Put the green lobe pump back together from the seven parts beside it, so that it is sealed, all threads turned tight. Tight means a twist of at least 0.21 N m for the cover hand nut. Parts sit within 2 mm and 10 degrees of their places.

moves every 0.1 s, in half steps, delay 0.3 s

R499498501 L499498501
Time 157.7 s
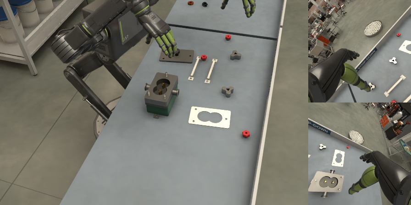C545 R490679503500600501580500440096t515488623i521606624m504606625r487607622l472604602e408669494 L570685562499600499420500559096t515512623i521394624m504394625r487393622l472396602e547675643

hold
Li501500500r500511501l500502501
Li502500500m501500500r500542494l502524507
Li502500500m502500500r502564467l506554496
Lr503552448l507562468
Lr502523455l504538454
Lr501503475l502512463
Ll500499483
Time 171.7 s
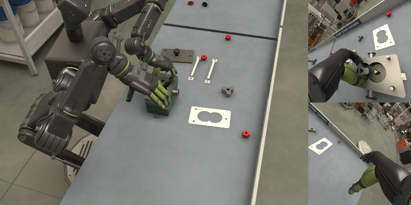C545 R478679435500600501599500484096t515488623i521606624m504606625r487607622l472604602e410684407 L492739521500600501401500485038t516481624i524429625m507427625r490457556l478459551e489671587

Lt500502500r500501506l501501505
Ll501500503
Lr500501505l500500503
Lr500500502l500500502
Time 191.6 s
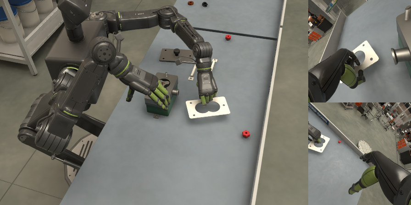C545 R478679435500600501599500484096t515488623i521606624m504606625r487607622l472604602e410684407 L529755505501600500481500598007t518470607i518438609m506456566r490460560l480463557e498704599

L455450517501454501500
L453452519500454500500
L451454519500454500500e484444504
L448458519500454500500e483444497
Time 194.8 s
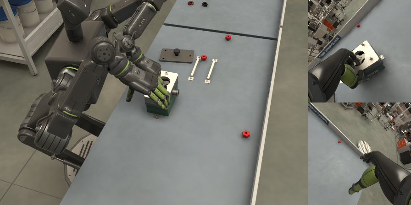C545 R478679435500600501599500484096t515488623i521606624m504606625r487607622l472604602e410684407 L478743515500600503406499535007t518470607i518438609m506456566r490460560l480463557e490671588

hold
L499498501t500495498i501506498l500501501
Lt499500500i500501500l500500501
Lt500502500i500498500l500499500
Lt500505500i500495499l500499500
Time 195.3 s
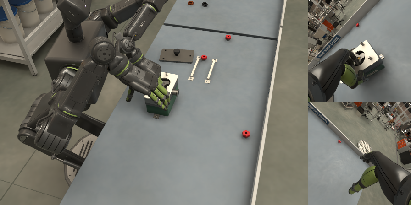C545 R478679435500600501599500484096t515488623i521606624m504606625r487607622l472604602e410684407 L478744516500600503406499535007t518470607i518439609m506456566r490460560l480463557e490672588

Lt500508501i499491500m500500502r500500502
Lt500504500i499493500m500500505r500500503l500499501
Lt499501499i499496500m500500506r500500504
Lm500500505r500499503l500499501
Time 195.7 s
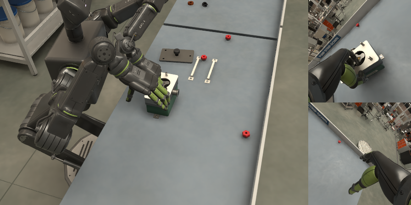C545 R478679435500600501599500484096t515488623i521606624m504606625r487607622l472604602e410684407 L478744516500600503406499535015t518475608i518434608m506457567r490460560l479462557e490672587

Li500500499m500500503r500500502
Lm500500502r500500502l500500501
hold
L500496503r500500502l500500501
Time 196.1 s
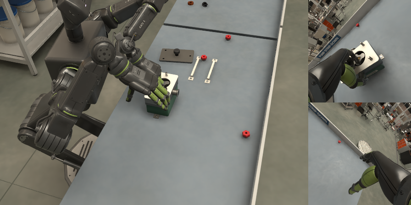C545 R478679435500600501599500484096t515488623i521606624m504606625r487607622l472604602e410684407 L478744516500600503406499535017t517476607i517430608m506457574r491460565l479462559e490672587

L500490503
L499478501
L499464501
L497454503
L497450503497500500500
L500454503
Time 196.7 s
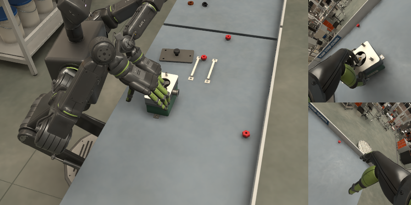C545 R478679435500600501599500484096t515488623i521606624m504606625r487607622l472604602e410684407 L478740516500600503406499535017t517476607i517430607m506457574r491460566l479461560e489670589

L500468503497500500500e489484511
hold
hold
hold
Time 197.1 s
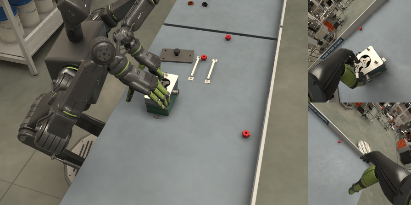C545 R478679435500600501599500484096t515488623i521606624m504606625r487607622l472604602e410684407 L478731516500600501406500535017t517476607i517430607m506457574r491460566l479461560e486666592

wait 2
Lt500501501i500499502m500500501
Lt501506509i500492511m499499512
Lt501518516i501478517m498485535
Lt500529516i503470514m499463547
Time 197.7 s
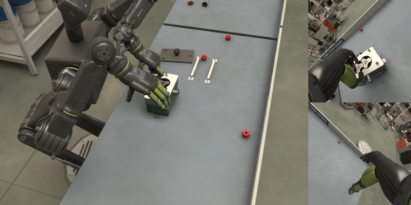C545 R478679435500600501599500484096t515488623i521606624m504606625r487607622l472604602e410684407 L478730516500600501406500535018t517476607i517430608m506457574r491460566l479461560e486665593

Lt501529508i506474505m501442537
Lt498519501i506487500m502457518
Lt498509498i504496499m502472502
Lm501488499
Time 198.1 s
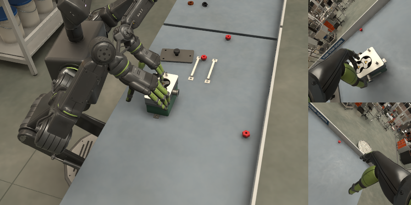C545 R478679435500600501599500484096t515488623i521606624m504606625r487607622l472604602e410684407 L478730516500600501406500535078t517504625i520398625m505423623r491460566l479461560e486665593

Lm500493499
hold
L506498508t499488501i500511501m500512500
L517496520i500512501m500512500
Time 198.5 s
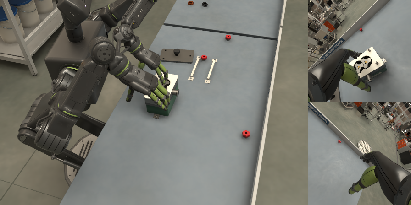C545 R478679435500600501599500484096t515488623i521606624m504606625r487607622l472604602e410684407 L478730516500600501406500535096t516512623i524394624m507394625r491460566l479461560e486665593

L533496538500502500500t500485501i500513500m500511500
L547496555t500488500i500511500m500512500
L555496569499504501500t500487500i500512500m500512500
L558498577t500494500i500511500m500512500
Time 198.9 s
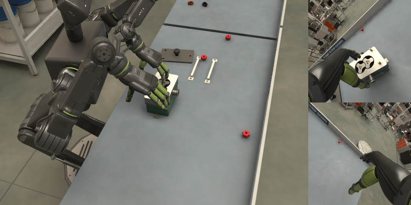C545 R478679435500600501599500484096t515488623i521606624m504606625r487607622l472604602e410684407 L482730520500600501407500536079t515500624i524407625m506406625r491460566l479461560e487667599

L556506583500502500500t500495500i500504500m500505500e479536603
L551514585500502500500t501500500m500501500e472538599
L544520586500504500500t500491500i500503500m500503499r500500499l500499499e465544595
L539526586500504500500t500497500i500502500m500502500r499500500l500499500
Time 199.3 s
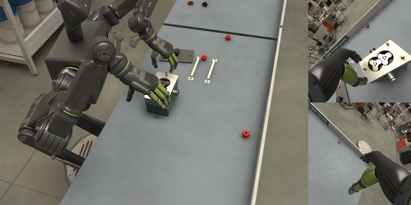C545 R478679435500600501599500484096t515488623i521606624m504606625r487607622l472604602e410684407 L495730536500600500407500537055t515489624i524420625m506419626r491460566l479461560e484675621

L534528590500504500500t500490499i500506499m500506499r500500499l500500499
L529528593t500502500i500499500m500500501r500500501l500500501
L523528593499502501500i500499500m500499500
L517530593499504501500
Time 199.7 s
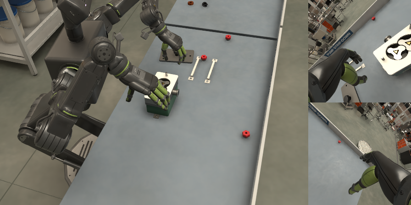C545 R478679435500600501599500484096t515488623i521606624m504606625r487607622l472604602e410684407 L504736555500600500408500540047t515483624i524422625m506421625r490460566l478461559e475686642

L512528593t500502500
L508528595500502500500
L502528592500504500500
L498528588
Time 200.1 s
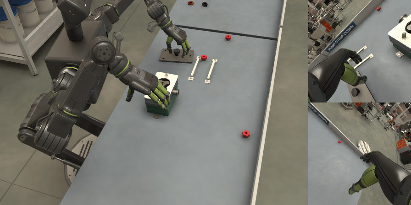C545 R478679435500600501599500484096t515488623i521606624m504606625r487607622l472604602e410684407 L509743576500600500409500542050t515486624i524421625m506421625r490460567l478461560e459698658

L498524574500502500500
L497516554
L499508533
L499502513
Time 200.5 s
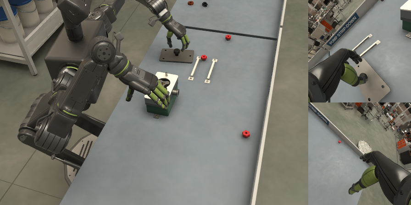C545 R478679435500600501599500484096t515488623i521606624m504606625r487607622l472604602e410684407 L509749595500600500410500543050t515486624i524421625m506421625r490460567l478461560e441706667

hold
hold
hold
hold
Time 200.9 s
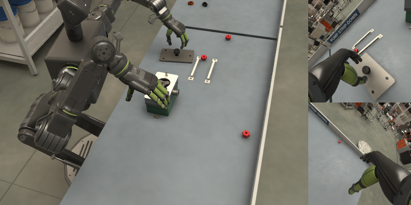C545 R478679435500600501599500484096t515488623i521606624m504606625r487607622l472604602e410684407 L509750600500600500410500544050t515486624i524421625m506421625r490460567l478461560e437708668

L501500499
L503500497
hold
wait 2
L497510500
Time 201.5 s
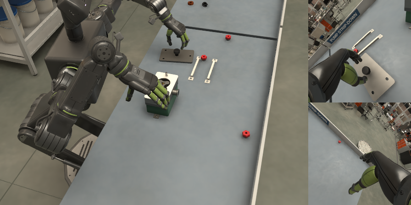C545 R478679435500600501599500484096t515488623i521606624m504606625r487607622l472604602e410684407 L509750599500600500410500544050t515486624i524421625m506421625r490460567l478461560e438707667

L497522500499500499500
L500528500
L500530500
L500530500
L500526500
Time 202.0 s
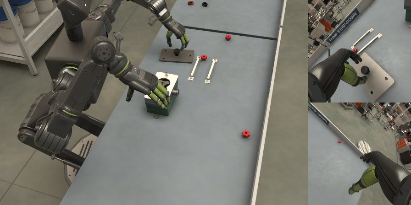C545 R478679435500600501599500484096t515488623i521606624m504606625r487607622l472604602e410684407 L509753599500600500410500544050t515486624i524421625m506420625r490460567l478461560e437708668

L500524500
L500522500
L500512500
hold
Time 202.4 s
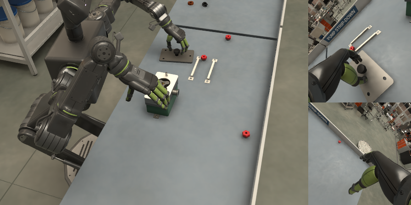C545 R478679435500600501599500484096t515488623i521606624m504606625r487607622l472604602e410684407 L509760599500600500410500544050t515486624i524421625m506420625r490460567l478461560e437708668

hold
Lt500495500i500505500m500505500
hold
Lt500495500i500505500m500505500
Lt500496500i500505500m500505500
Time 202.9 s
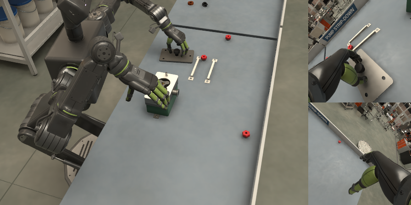C545 R478679435500600501599500484096t515488623i521606624m504606625r487607622l472604602e410684407 L509762599500600500410500544050t515486624i524421625m506421625r490460567l478461560e437709668

Lt500496500i500505500m500505500
Lt500496500i500505500m500505500
Lt500496500i500505500m500505500
Lt500496500i500505500m500505500
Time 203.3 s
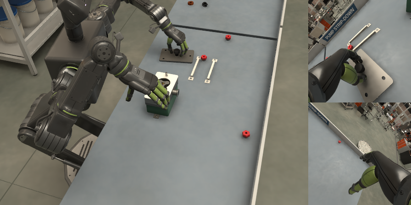C545 R478679435500600501599500484096t515488623i521606624m504606625r487607622l472604602e410684407 L509762599500600500410500544038t515480624i524428625m506427625r490460567l478461560e437709668

Lt500496500i500505500m500505500
Lt500495500i500505500m500505500
Lt500495500i500505500m500505500
Lt499495500i500505500m500505500
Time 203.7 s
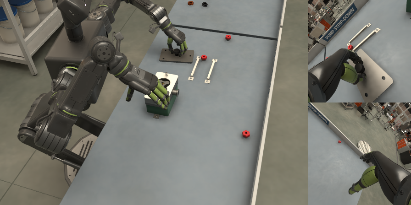C545 R478679435500600501599500484096t515488623i521606624m504606625r487607622l472604602e410684407 L509762599500600500410500544027t515475624i524434625m506434625r490460567l478461560e437709668

Lt499500500i500500499m500505500
Lt500497499i500502499m500501499r500500499
Lt501485495i499508497m500505497r500500498l501500498
Lt503473491i498514496m499510495r500500497
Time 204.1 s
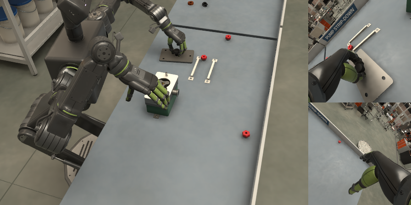C545 R478679435500600501599500484096t515488623i521606624m504606625r487607622l472604602e410684407 L509762599500600500410500544019t515472625i524438626m506439626r490460567l478461560e437709668

Lr500500497l501500497
Lt502477492r500500497
Lt502476492m500510496r500500497l501500497
Lt502478492m500509496r500500497
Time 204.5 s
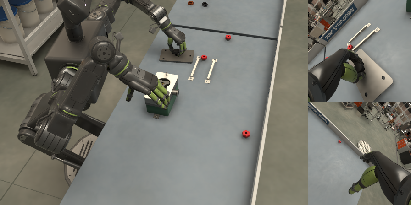C545 R478679435500600501599500484096t515488623i521606624m504606625r487607622l472604602e410684407 L508763599500600500410500544014t516469624i524440625m506441624r490460564l479461558e437709668

Lt502475490i497513495m500510495r500500497l500500498
Lt502478492i497511496m499509496l502502502
hold
hold
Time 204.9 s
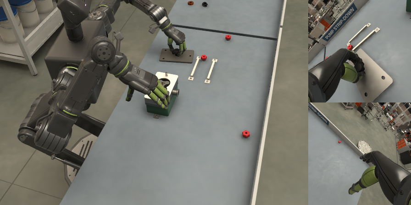C545 R478679435500600501599500484096t515488623i521606624m504606625r487607622l472604602e410684407 L508763599500600500410500544014t516469624i524440625m506441625r491460560l479461555e437709668

Li498512496l501502503
Ll501502503
hold
hold
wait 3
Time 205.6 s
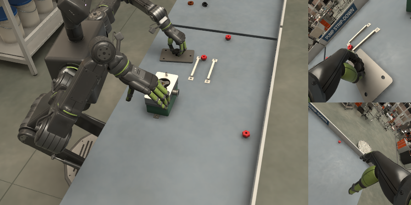C545 R478679435500600501599500484096t515488623i521606624m504606625r487607622l472604602e410684407 L509763599500600500410500544014t515469624i524439625m505441625r491460560l481465559e437709668

hold
hold
L499492499
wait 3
L500478497
L499462493500498500500
L501440479500490500500
L503422460501478499500
L503420441501466499500e576458471
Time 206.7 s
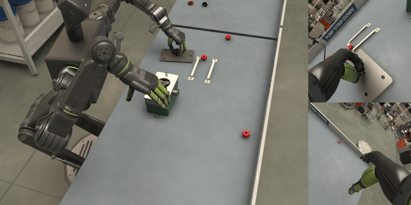C545 R478679436500600501599500484096t515488623i521606624m504606625r487607622l472604602e410684407 L509761599500600500410500543014t515469624i524439625m505441625r491460560l481465559e438708668

L501428425501456499500e600442459
L500434421501452499500e611430436
L495436419500452500500e609426422
L490436419501452499500e601422406
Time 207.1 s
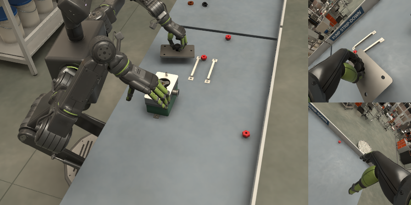C545 R478679436500600501599500484096t515488623i521606624m504606625r487607622l472604602e410684407 L509747589500600500403500525014t515469624i524439625m505441625r491460560l481465559e453700662

L485438421501452499500e589420391
L480442418501452499500e574422382
L473446417499454499500e550416372
L467458414499454499500e523400366
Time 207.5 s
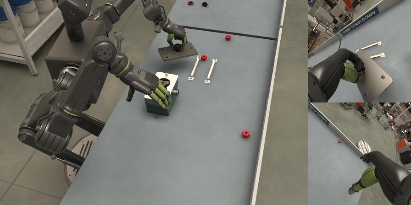C545 R479679435500600501599500484096t515488623i521606624m504606625r487607622l472604602e410684407 L508735571500600500401500490014t515469624i524439625m505441625r491460560l481465559e475684641

L461468414500452497500l500501501e498394357
L454480415501452499500e478402354
L449488418499452499500e471426359
L446492424499454499500e478458374
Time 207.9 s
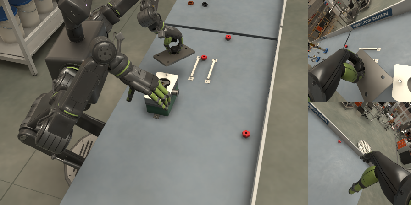C545 R479679435500600501599500484096t515488623i521606624m504606625r487607622l472604602e410684407 L502727552500600500410500456014t516469624i524439625m505442625r491460560l481465559e481664612

L447492434499458499500e473474388
L457492449499468499500e466476415
L470492468499478499500e471482444
L484490487e486492475
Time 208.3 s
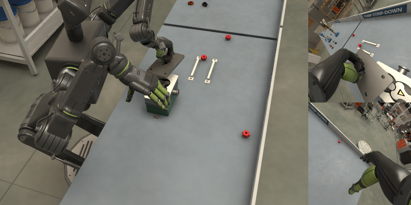C545 R478679435500600501599500484096t515488623i521606624m504606625r487607622l472604602e410684407 L490726534500600501431501427014t516469624i524439625m505441625r491460560l480466560e476652584

L494490500499496501500e496498493
Le499500499
hold
hold
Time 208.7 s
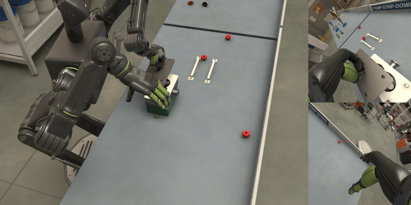C545 R478679435500600501599500484096t515488623i521606624m504606625r487607622l472604602e410683407 L485726527501600501442501418014t516469624i524439625m505441625r491460560l480466560e472650576

hold
L496492504
hold
hold
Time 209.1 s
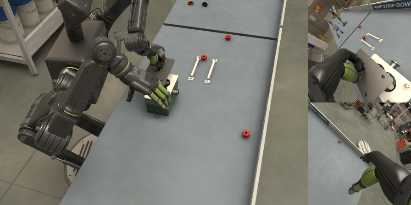C545 R478679435500600501599500484096t515488623i521606624m504606625r487607622l472604602e410683407 L485726527500600500443500418014t516469624i524439625m505441625r491460560l480466560e472650577

L497492503
hold
hold
L501492487503502500500
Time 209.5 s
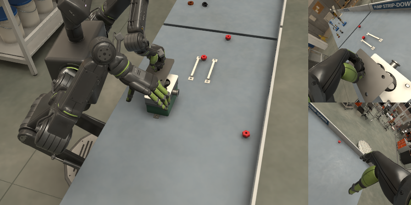C545 R478679435500600501599500484096t515488623i521606624m504606625r487607622l472604602e410683407 L485726528500600500442500418014t516469624i524439625m505441625r491460560l480466560e472650577

L506494469e511520466
L508496455504502501500e527540456
L510498450506502503500e531552452
L508502460e527548459
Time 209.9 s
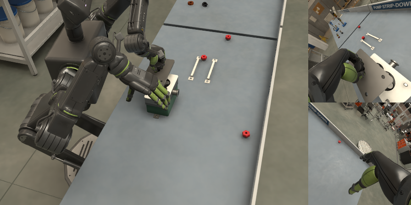C545 R478679435500600501599500484096t515488623i521606624m504606625r487607622l472604602e410683407 L485727524500600502442501419013t516468624i524439625m505442625r491460560l480466560e473652573

L503504475503500500500e520540472
L500504489e511524483
L499506499e506512491
L497504503e501504496
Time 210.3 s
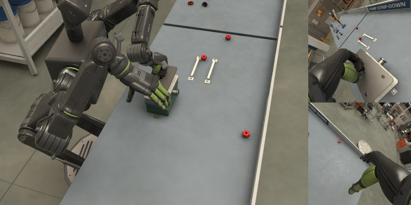C545 R479679435500600501599500484096t515488623i521606624m504606625r487607622l472604602e410683407 L487729515498600505441503419014t516469624i524439625m505441625r491460560l480466560e479663565

L497504503e500504497
L499504501e506510497
L499506501
L497510503e511520497
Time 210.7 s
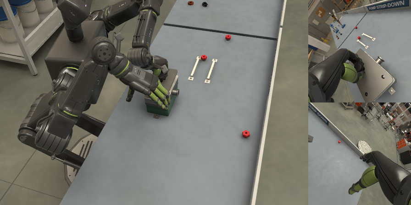C545 R478679435500600501599500484096t515488623i521606624m504606625r487607622l472604602e410684407 L487732515498600505441503419013t516468623i524439625m505441625r491460560l480466560e481665564

L497512503
L499504501
L499496501
hold
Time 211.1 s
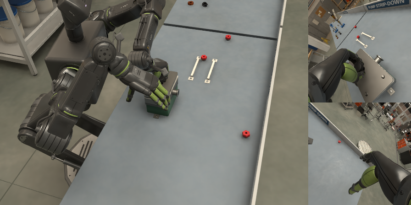C545 R479679435500600501599500484096t515488623i521606624m504606625r487607622l472604602e410684407 L487736515498600505441503419013t516468623i524439625m505441625r491460560l480466560e483670564

hold
L497498503t501484495i498510497m500507497
Lt500495499i499503499m500502499
Lt500501500i500499500m500499500
Lt500503500i500497500m500497500
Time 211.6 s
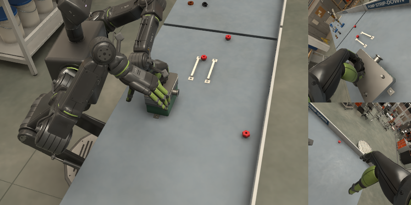C545 R478679435500600501599500484096t515488623i521606624m504606625r487607622l472604602e410684407 L487737515498600505441503419013t516468623i524439625m505441625r491460560l480466560e483670564

L499496501t500505500i500496500m500495500
Lt500515500i500485499m500483499r500500502l500499500
Lt499514500i499485499m501482499r500500504l500498501
Lt499508501i500491500m501487500l500498502
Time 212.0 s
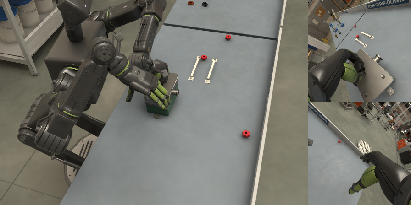C545 R478679435500600501599500484096t515488623i521606624m504606625r487607622l472604602e410684407 L487737515498600505442503419020t516471624i524435626m505437625r491460560l480466560e483670564

Li500499500m501498500r499499503l500499500
Lr499500502l500499500
Lm500503500r500500502l500499500
L497498503r500500502l500498500
